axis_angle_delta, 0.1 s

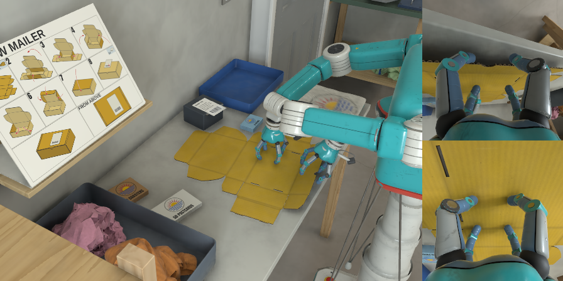R 480 -38 815, 1 1 -100, 69 72 1, 70, tips 0 -42 123, 41 0 123, 0 42 123, -42 0 123. L 319 19 838, 39 18 -90, -79 57 -23, 76, tips 0 45 123, 46 0 123, 0 -44 123, -44 0 123. Base. Camera 115 1286 1868, 33 -73 -59, -91 -42 1

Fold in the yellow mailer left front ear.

right position: -0.3 -0.1 -1.7; rotation: 0.04 0.94 -0.35 0.4; gripper: 7.1; thumb: 0.0 -0.2 0.0; index: 1.3 0.0 0.2; middle: 0.0 0.0 0.0; ring: 0.5 0.0 0.1
left position: 1.9 1.1 1.3; rotation: -0.39 0.01 -0.92 8.7; gripper: 7.6; thumb: 0.0 -0.1 0.0; index: -0.1 0.0 0.0; middle: 0.0 0.0 0.0; ring: 0.0 0.0 0.0
base: 0.0 0.0 0.0
